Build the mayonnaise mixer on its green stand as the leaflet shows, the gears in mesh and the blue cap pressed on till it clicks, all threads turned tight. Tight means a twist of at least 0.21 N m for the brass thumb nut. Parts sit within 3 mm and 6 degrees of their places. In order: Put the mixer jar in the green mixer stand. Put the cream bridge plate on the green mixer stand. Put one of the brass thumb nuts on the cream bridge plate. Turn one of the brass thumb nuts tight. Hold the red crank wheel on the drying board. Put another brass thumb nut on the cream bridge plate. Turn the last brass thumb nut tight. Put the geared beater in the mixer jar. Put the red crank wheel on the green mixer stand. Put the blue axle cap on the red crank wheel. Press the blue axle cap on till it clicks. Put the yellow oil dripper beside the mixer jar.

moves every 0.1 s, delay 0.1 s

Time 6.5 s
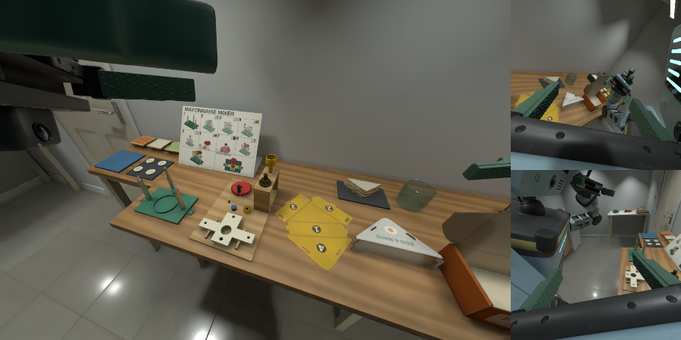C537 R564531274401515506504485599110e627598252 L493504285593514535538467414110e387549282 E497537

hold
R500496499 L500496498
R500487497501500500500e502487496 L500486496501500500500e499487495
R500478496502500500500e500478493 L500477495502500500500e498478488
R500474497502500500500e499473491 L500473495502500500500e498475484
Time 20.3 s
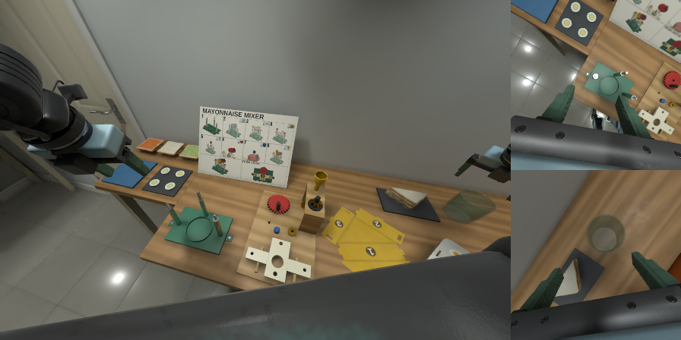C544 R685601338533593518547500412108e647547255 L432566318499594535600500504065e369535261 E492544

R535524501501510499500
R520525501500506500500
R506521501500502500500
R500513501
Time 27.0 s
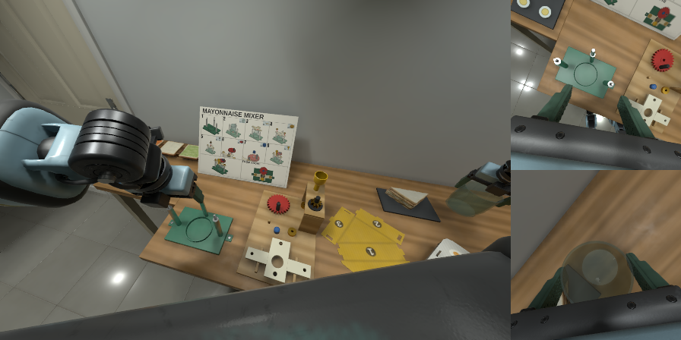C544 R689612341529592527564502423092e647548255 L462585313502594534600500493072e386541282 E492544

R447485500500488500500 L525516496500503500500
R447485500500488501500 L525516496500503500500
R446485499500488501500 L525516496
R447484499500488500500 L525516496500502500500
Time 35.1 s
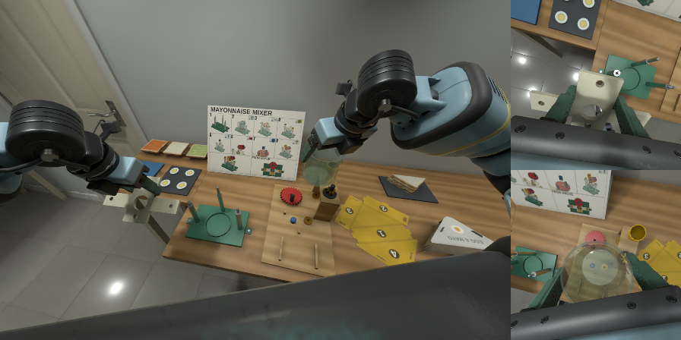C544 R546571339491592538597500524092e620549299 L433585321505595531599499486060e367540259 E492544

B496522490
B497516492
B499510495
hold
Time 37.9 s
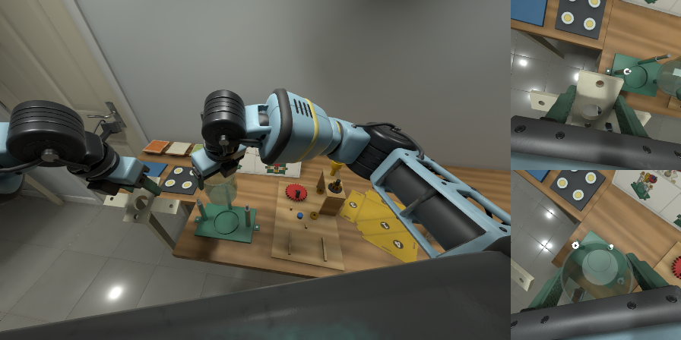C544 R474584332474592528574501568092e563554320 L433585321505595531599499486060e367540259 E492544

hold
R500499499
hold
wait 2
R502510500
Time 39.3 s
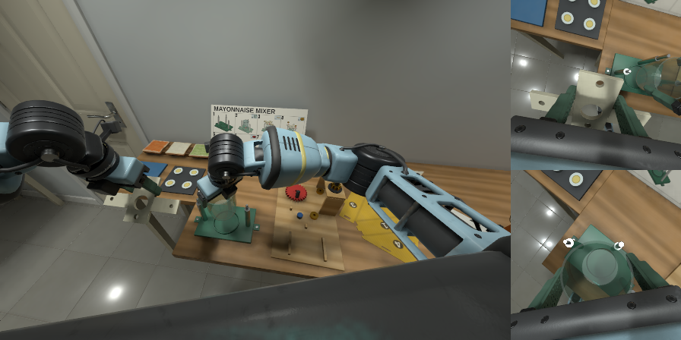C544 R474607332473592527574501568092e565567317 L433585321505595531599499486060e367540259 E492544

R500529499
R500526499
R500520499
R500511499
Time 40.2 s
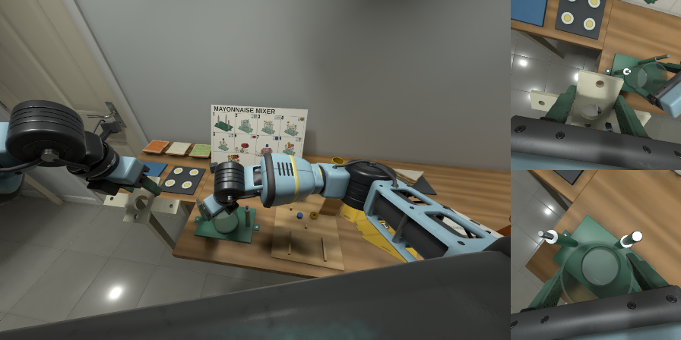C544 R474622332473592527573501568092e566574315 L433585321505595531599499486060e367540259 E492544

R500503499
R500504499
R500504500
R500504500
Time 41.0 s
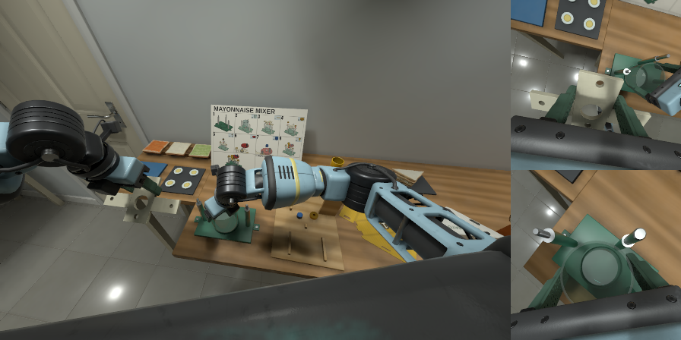C544 R474624332472592527573502568092e566576315 L433585321505595531599499486060e367541259 E492544

hold
hold
hold
hold
R500500499499500500517
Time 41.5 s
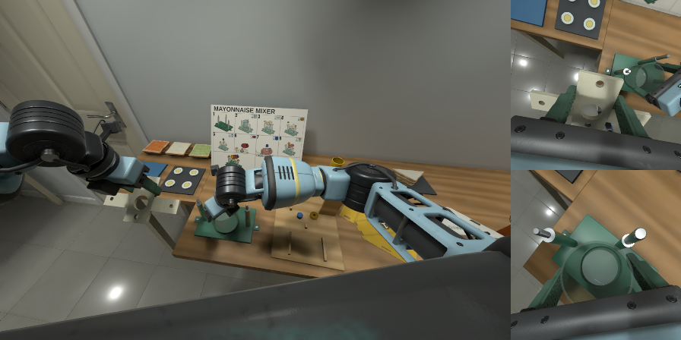C544 R474624332472592528573502568092e566575315 L433585321505595531599499486060e367540259 E492544

hold
hold
hold
R500498501
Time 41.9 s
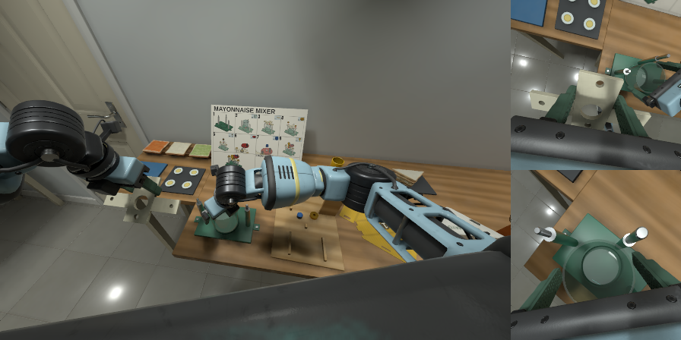C544 R474624331472592527573502568109e566575315 L433585321505595531599499486060e367540259 E492544

R500487501
R501474500
R505462501500501500500
R512457502500502500500 L502500500499500500500
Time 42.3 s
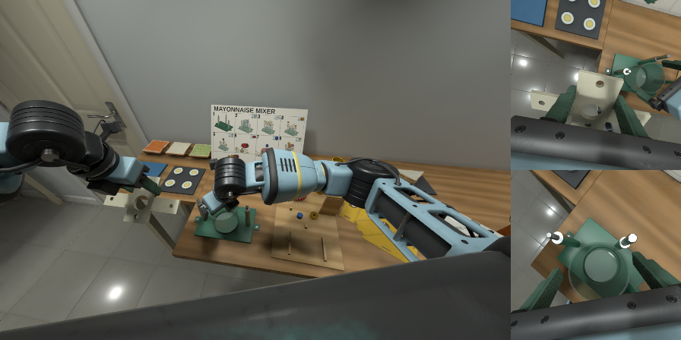C544 R475614332472592527573502568109e566571317 L433585321505595531599499486060e367540259 E492544

R528464503500506499500 L511502502497500501500
R543476504499509499500 L522504504494500501500
R550483505499510499500 L534506506490500502500
R552485505499510499500 L542508508488500503500
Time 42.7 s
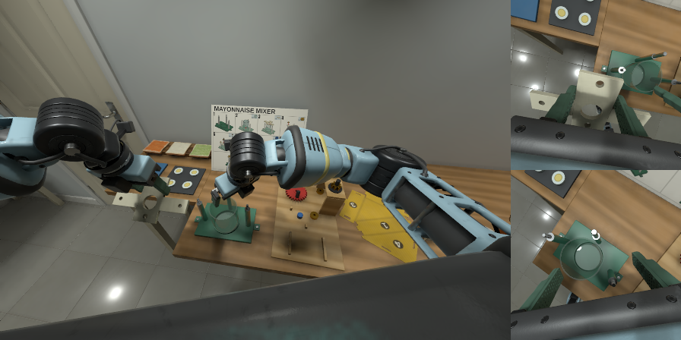C544 R491601333476592530581502559109e580565317 L442587322504597522599500486060e374540270 E492544

R552485505499510499500 L545509509487500503500
R551485505499510499500 L545509508487500502500e544498541
R551485504499511499500 L546509508487500502500e548498537
R551485504499511499500 L545510508488499502500
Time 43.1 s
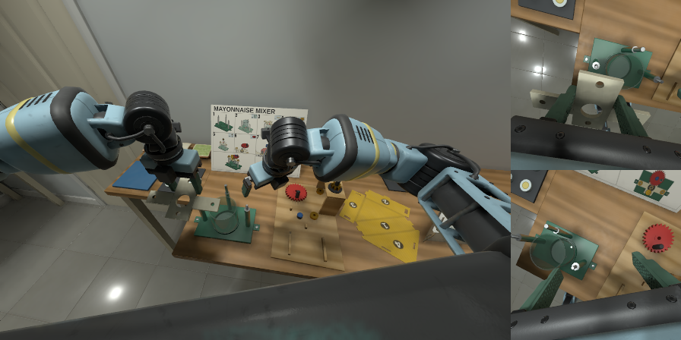C544 R516594335483593532590502544109e598561312 L464591327499600500599501486060e394539288 E492544

R552484504499510499500 L541514507489500502500
R551486504498510499500e539487480 L532520505491500502500
R549485504499510499500 L518519503495500501500
R545486504499509498500 L506517501
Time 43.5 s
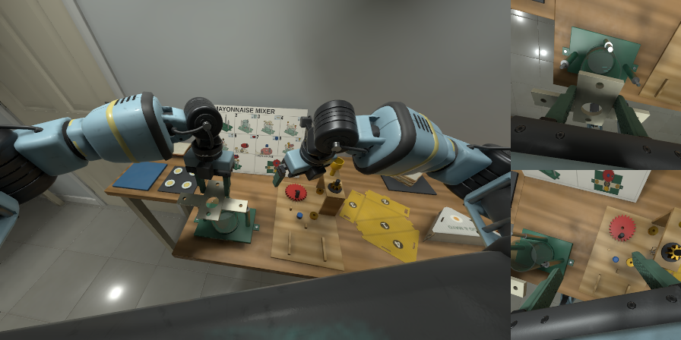C544 R536588336488594533595501531109e615556302 L475599328497599489599502486060e409543296 E492544

R534489502499507499500 L500509500
R522494501499505499500
R511497501
hold
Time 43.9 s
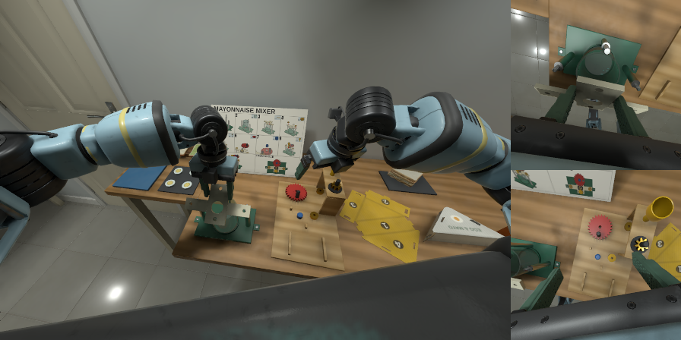C544 R547584337491594533597500524109e622554297 L476601328497599489599501486060e410545297 E492544

hold
hold
L500500504503500499500
L501500507506500499500
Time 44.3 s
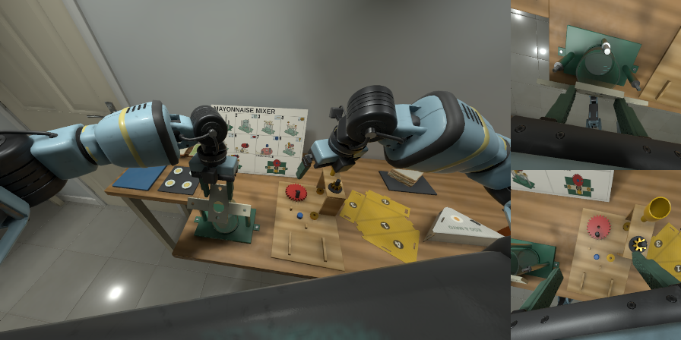C544 R547584337492594532597500524109e622554297 L476601329498600491599501486060e409545297 E492544

L501501508508500499500
L502501508509500499500
L501501509509500498500
L502501509509500498500
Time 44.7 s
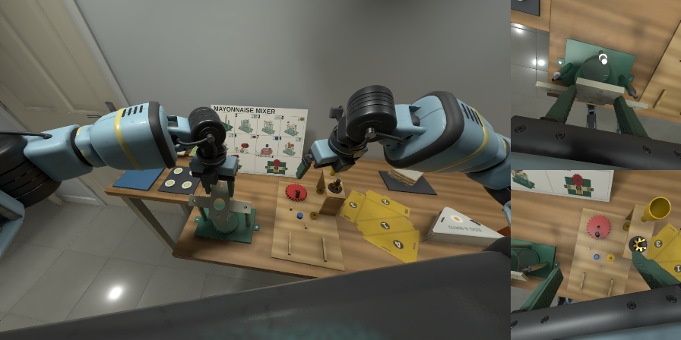C544 R547584337492594532597500524109e622554297 L476602333500600505599501486060e407544296 E492544

L501502508509500499500
L502501508509500499500
L502500509509500498500
L501501509509500498500
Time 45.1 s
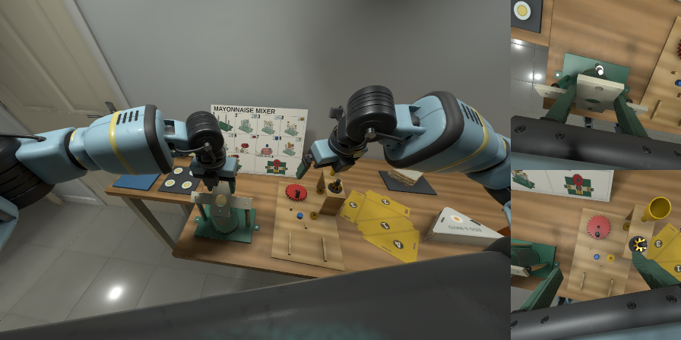C544 R547584337492594532597500524109e622554297 L477602337502598518599500486060e406545295 E492544

L501501508509500499500
L502501508509500499500
L502501509509500498500
L501501509508500498500
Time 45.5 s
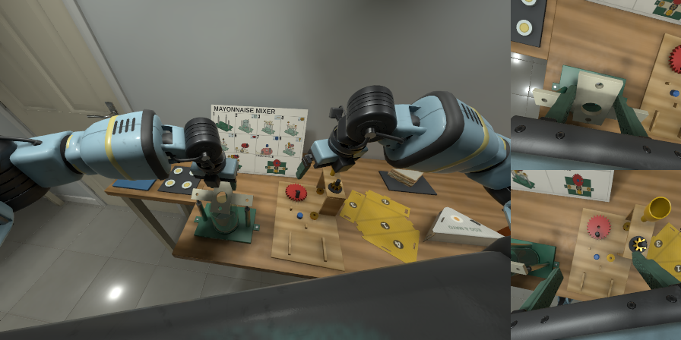C544 R547584337492594532597500524109e622554297 L478603341504595531599500486060e404545294 E492544

L501503509508500499500
L502505508508500499500
L501511504505500499500e499504499
L500515501e500505499
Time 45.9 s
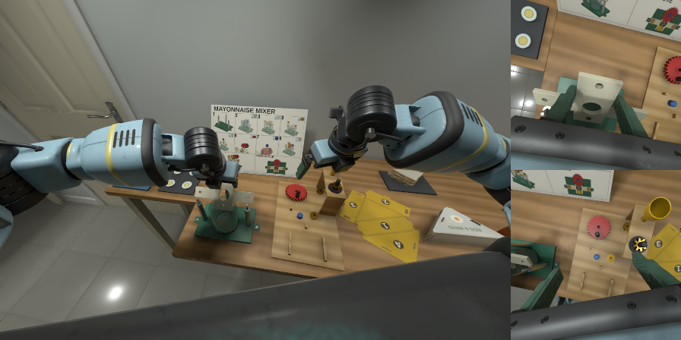C544 R547584337492594533597500524109e622554298 L478606343505592540599500486060e403547294 E492544

L500513500
R500501501 L500506501
hold
hold
hold
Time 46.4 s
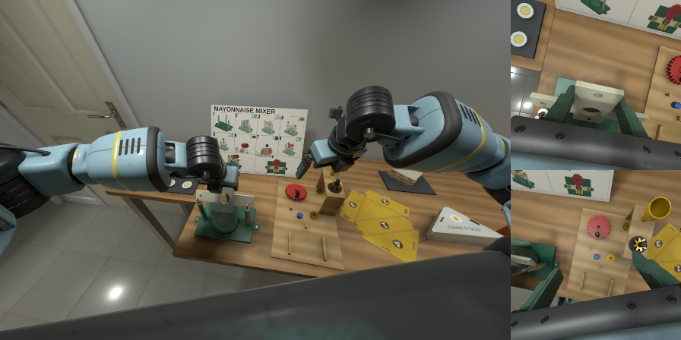C544 R547585337492594532597500524109e622554298 L478608343506592540599500486060e403549294 E492544

L500503501
L500505501
L500506501
L500507501
L500507500
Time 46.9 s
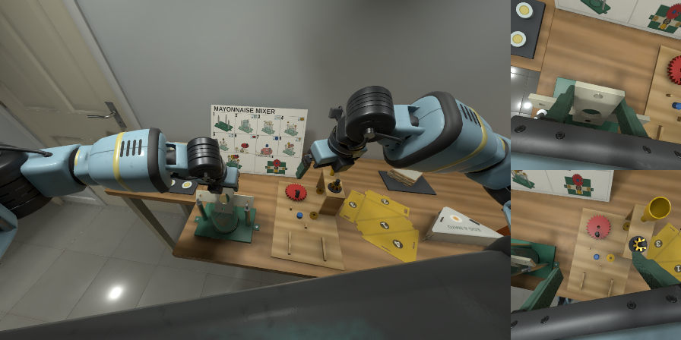C544 R547585337492594532597500524109e622554297 L478610344505592540599500486060e404549294 E492544

L499509500
L499510501
L500500501500500500500
hold
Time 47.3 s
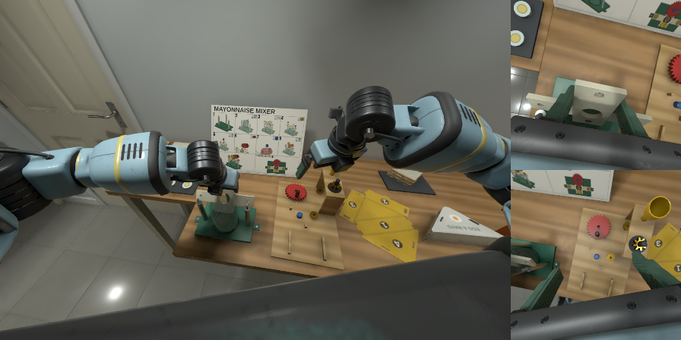C544 R547585338492594533597500524109e622554298 L478611344506591541599500485060e403550295 E492544

L500499502500499500500
L500500501
hold
hold
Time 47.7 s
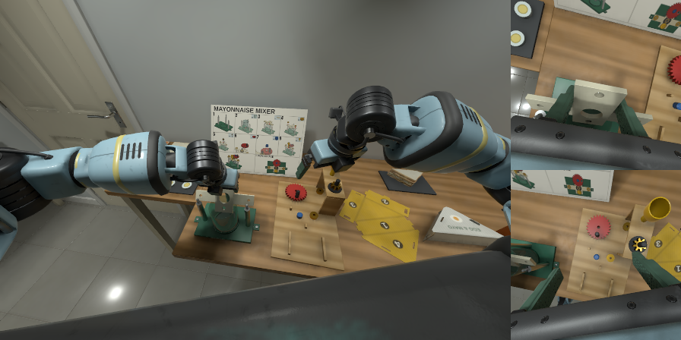C544 R547585337492594533597500524109e622554298 L478610343506591541599500486060e403550294 E492544

L500491501499500501500
L500482501
L500475501
L500472500
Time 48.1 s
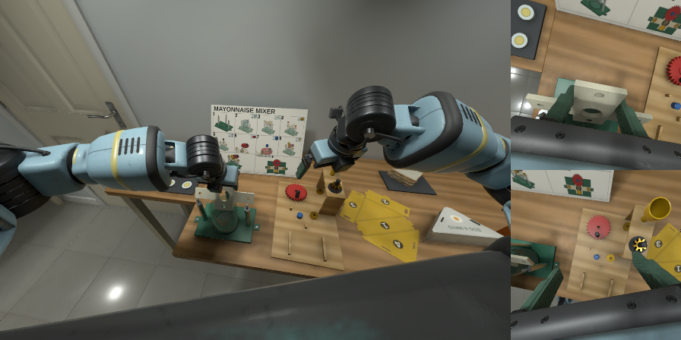C544 R547585337492594532597500524109e622554297 L478606343505592540599500486060e403547294 E492544

L500464500
L501458500
L501457501
L500460501e502477498
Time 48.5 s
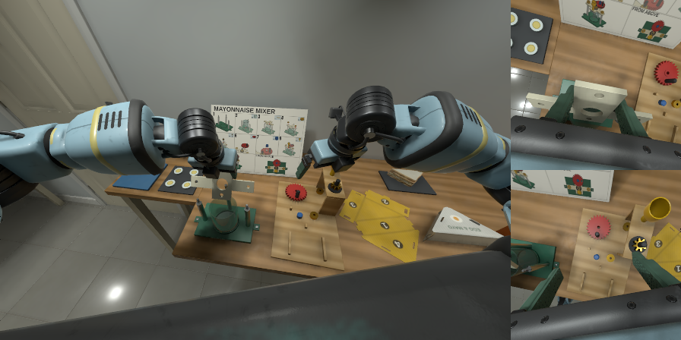C544 R547585337492594533597500524109e622554297 L478589344505592540599500486060e403538294 E492544

L500468500e502480498
L500478500
L500489500
hold
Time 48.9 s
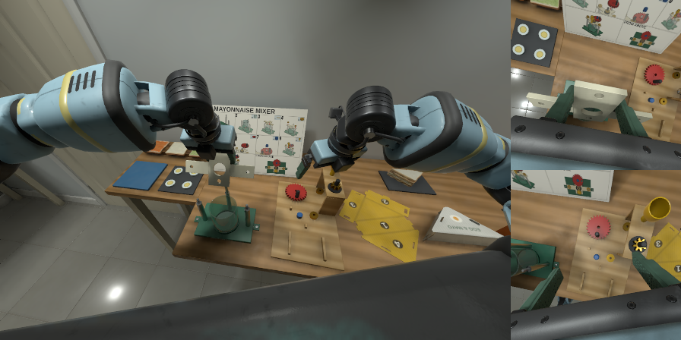C544 R547585337492594532597500524109e622554297 L478577344505592540599500486060e404532293 E492544

hold
hold
B500498498
B499493491
B499487482
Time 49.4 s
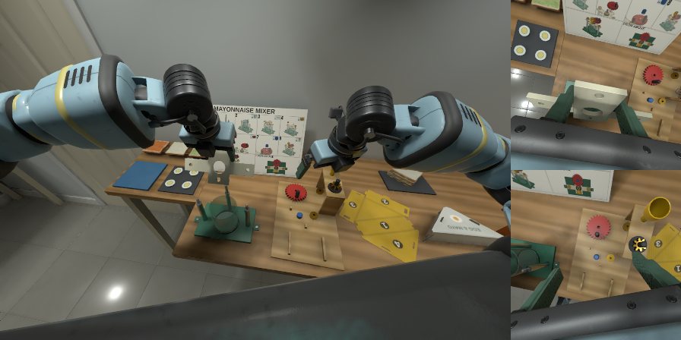C544 R547585337492594532597500524109e624554297 L479577344506592540599500486060e405532293 E492544

B498480473
B498474466
B497470460
B496468457
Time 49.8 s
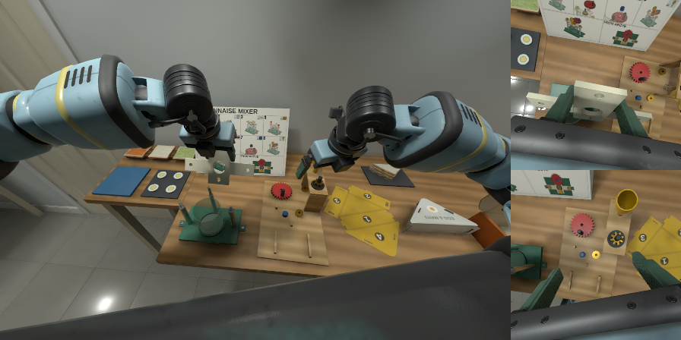C544 R547585337492594533597500524109e625554295 L479577344506592540599500486060e407532295 E492544

B496467457
B497468458
B497471461
B497475466
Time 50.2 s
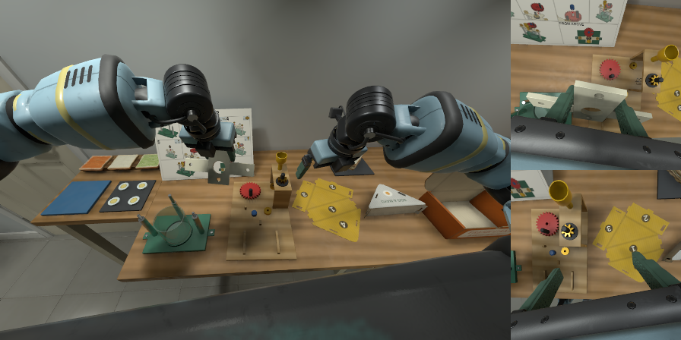C544 R547585337492594532597500524109e622554297 L478577344505592540599500486060e404532293 E492544

B498481474
B499487483
B500494492
hold
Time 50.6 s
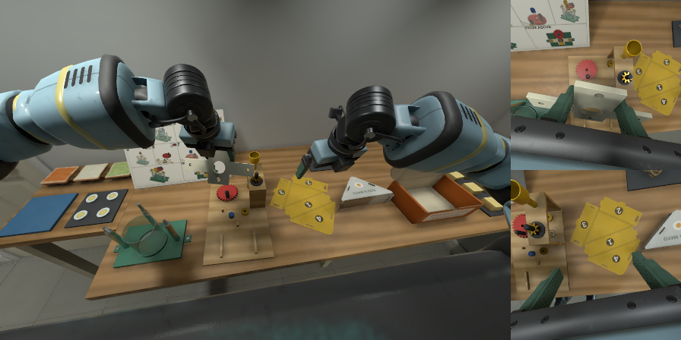C544 R547585337491594533597501524109e622554297 L478577344505592540599501486060e404532293 E492544

hold
hold
hold
hold
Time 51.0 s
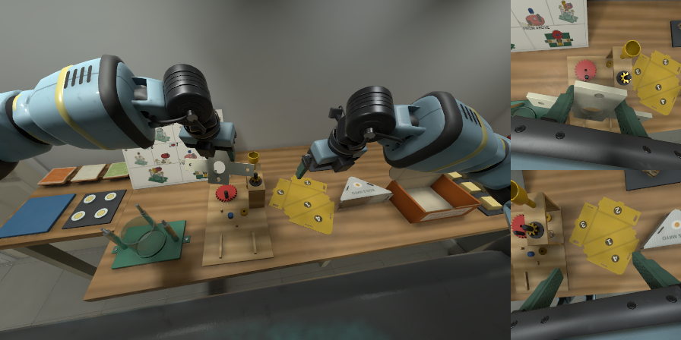C544 R547585337492594532597500524109e622554297 L478577344506592540599500486060e404532293 E492544

hold
hold
L502509493500499500500
L504520484500498500500
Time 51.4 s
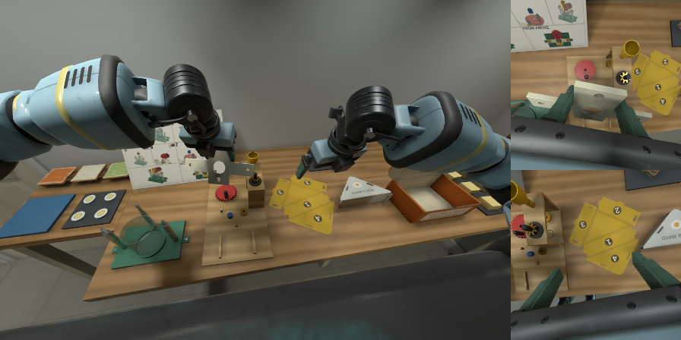C544 R547585337492594532597500524109e622554297 L479577344505592540599500486060e404533293 E492544

L507531476499498500500
L508538472499497500500
L509542469499496500500
L509542468498496500500
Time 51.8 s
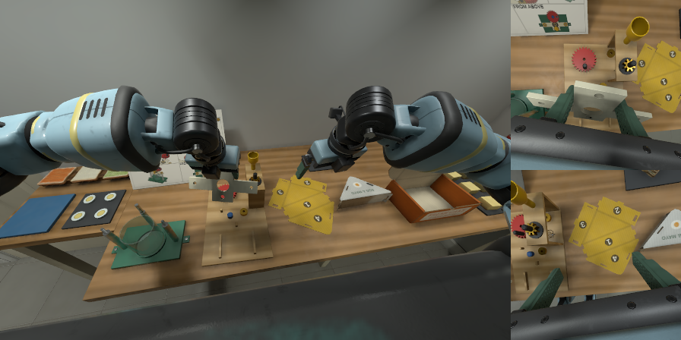C544 R547585337492594532597500524109e622554297 L482592333504592539600500490060e404540294 E492544

L508541468498497500500
L508543468499497500500e510522505
L508542473499497500500e511522504
L507541478499497500500e511525503
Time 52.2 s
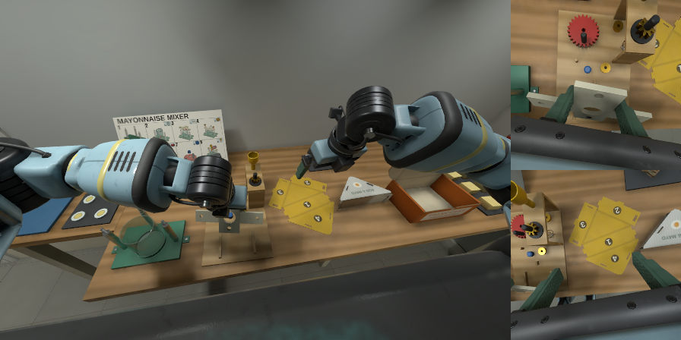C544 R547585337492594532597500524109e622554297 L485611319502592538600500496060e408550296 E492544

L504533487e507521501
L501524494e503515500
L500512499
hold
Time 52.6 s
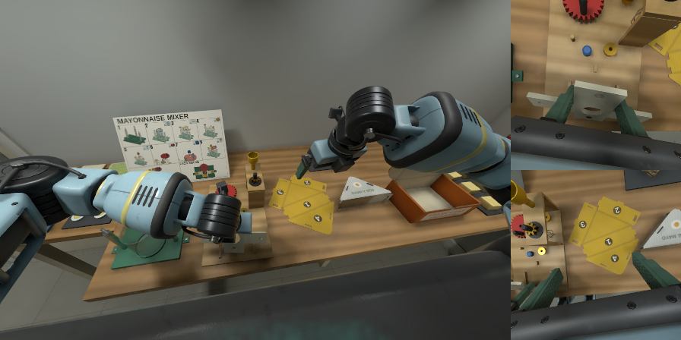C544 R547585337492594532597500524109e622554297 L487624314501593538600500498060e411557296 E492544

hold
hold
L499507500
L499515501499500500500
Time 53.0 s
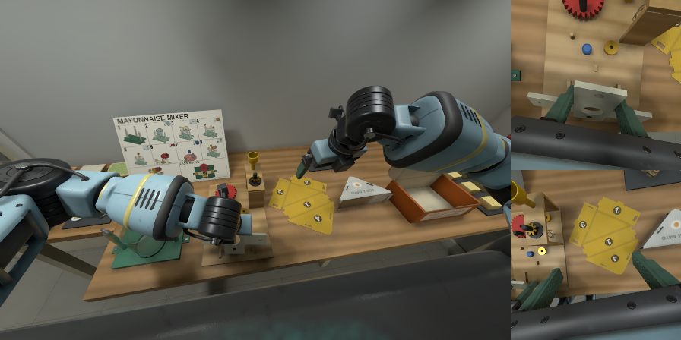C544 R547585337492594532597500524109e622554297 L487625315501593538600500498060e410558296 E492544

L500517505497500500500
L500513509495500500500
L500511510493500500500
L500512509493500500500
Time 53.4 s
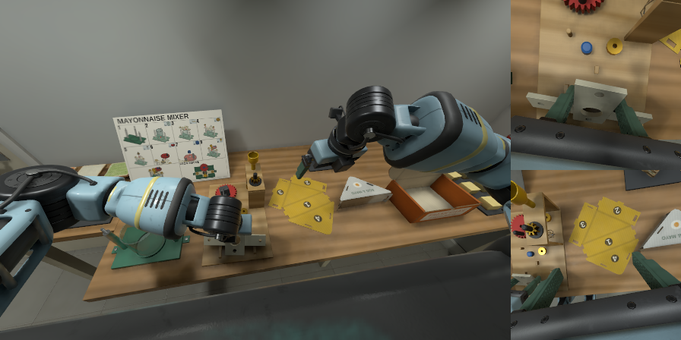C544 R547585337492594532597500524109e622554297 L486632318501595531600500498060e411561296 E492544

L500512508493500500500
L500512507493500501500
L500511507494500500500
L501510505495500500500
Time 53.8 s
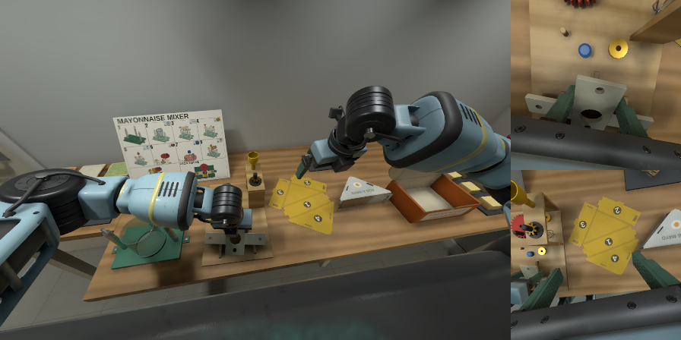C544 R547585337492594532597500524109e622554297 L487637321500598520600500498060e413564296 E492544

L500507503495500500500
L500506502495500500500
L500506502495500500500
L500506501496500500500
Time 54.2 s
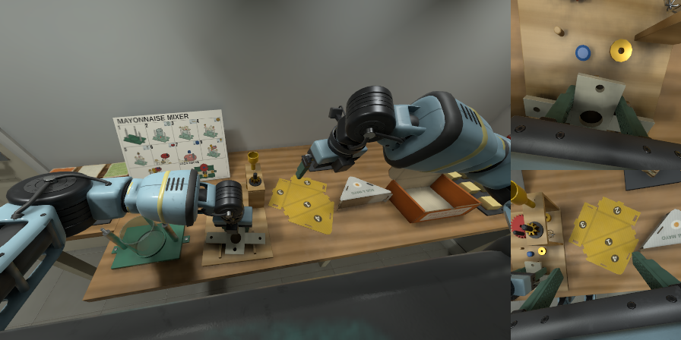C544 R547585337492594532597500524109e622554297 L487640322500599512600500498060e414566296 E492544

L500506501496500500500
L500506501496500500500
hold
hold
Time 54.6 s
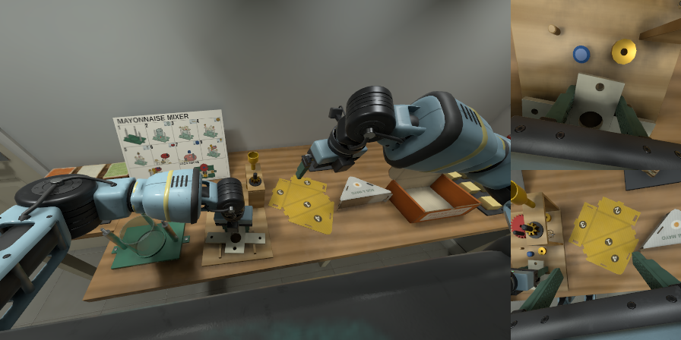C544 R547585337492594532597500524109e622554297 L487642323500600507600500498060e415567296 E492544

L500500500500500500500
hold
L500500500500500500510
L500500500500500500508
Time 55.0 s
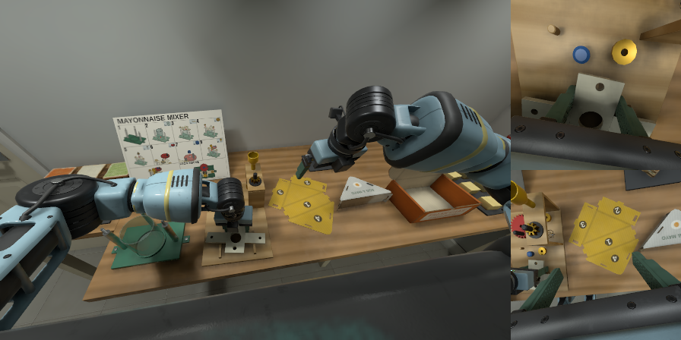C544 R547585337492594532597500524109e622554297 L487642323500600507600500498063e415567296 E492544

hold
hold
L500498500
L500489500e500490502
L500479500500501500505
